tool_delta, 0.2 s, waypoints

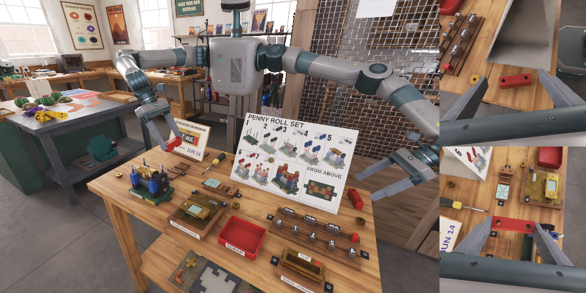R -191 345 703, 44 87 -24, -49 1 -87, 80. L 520 458 565, -68 72 14, 20 0 98, 104. Base. Camera 538, 0 46 89, 100 1 0

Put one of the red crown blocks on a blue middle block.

R430580471502500495490 L500500501 B500500500
